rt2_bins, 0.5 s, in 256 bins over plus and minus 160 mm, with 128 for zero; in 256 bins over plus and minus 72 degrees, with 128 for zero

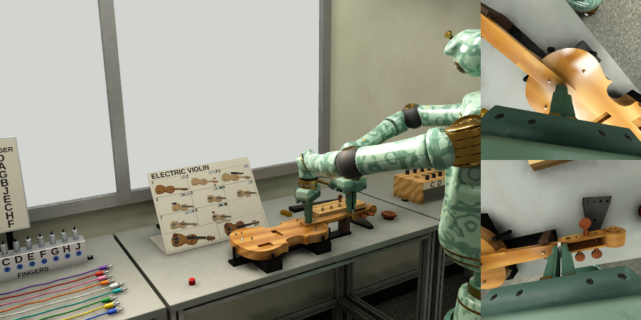R 496 -135 94, 0 0 -100, -42 -91 0, 5. L 580 43 92, 0 0 -100, -7 100 0, 0. Base. Camera -132 1429 684, 57 -79 -23, -81 -58 -3

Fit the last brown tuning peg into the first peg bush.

0 128 128 133 128 128 128 220 128 129 134 128 128 128 225 128 128 128
